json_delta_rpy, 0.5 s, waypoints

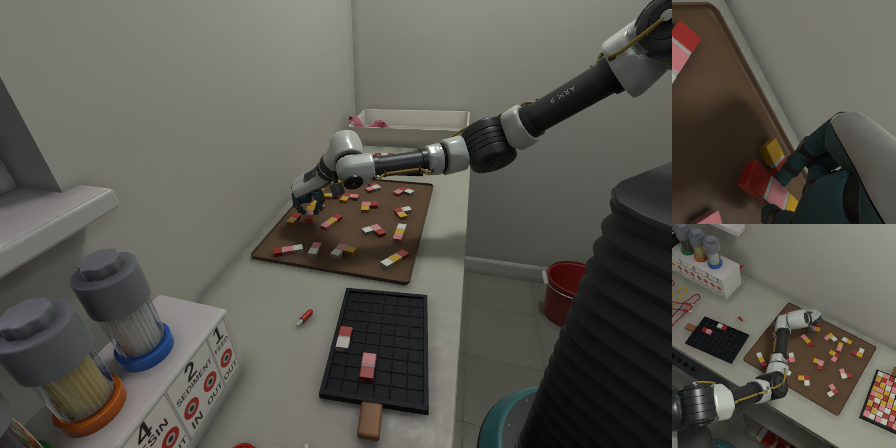R 470 -667 44, -13 -30 -95, 88 -47 3, 7, tips 15 31 124, 16 63 125, 7 44 67, -9 40 59, -21 39 53. Base. Camera 738 133 526, -33 -78 -53, -90 43 -7

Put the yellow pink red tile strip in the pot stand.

{"arm": {"position": {"x": -15.6, "y": 18.5, "z": 11.6}, "rotation": {"roll": 0.0, "pitch": 0.2, "yaw": 18.5}, "grip": 0.00, "thumb": {"thumb_x": 0.8, "thumb_y": 10.0, "thumb_z": -2.5}, "index": {"index_x": 1.7, "index_y": -10.0, "index_z": -2.6}, "middle": {"middle_x": 0.0, "middle_y": 1.0, "middle_z": -3.7}, "ring": {"ring_x": -1.0, "ring_y": 1.7, "ring_z": -2.0}, "little": {"little_x": 0.0, "little_y": 1.0, "little_z": -1.4}}, "base": {"forward": 0.0, "left": -0.1, "turn_left": 0.0}}
